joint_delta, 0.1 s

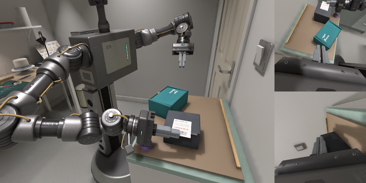R joints 60 65 -87 121 17 -27 -21, 605 -265 92, 89 44 -15, -14 -7 -99, 1. L joints 106 51 -86 131 -51 6 -70, 467 125 189, 25 -66 -71, -93 -36 0, 5. Torso joints 697. Base. Camera 736 -605 431, -56 69 -45, 80 59 -8

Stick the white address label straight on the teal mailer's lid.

R507504502504487496510499 L500494501500500498503503 B500500500
